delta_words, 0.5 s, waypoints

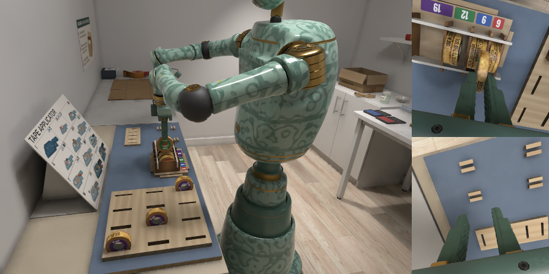R -201 426 1297, 1 100 1, 20 1 -98, 30. L -137 433 932, 1 100 -1, 22 -1 -98, 12. Base. Camera 602, 2 43 90, 100 -4 0

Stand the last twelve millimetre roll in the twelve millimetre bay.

R right 0 L left 2 down 3 away 31 tipaway 0 close 2 B500500500
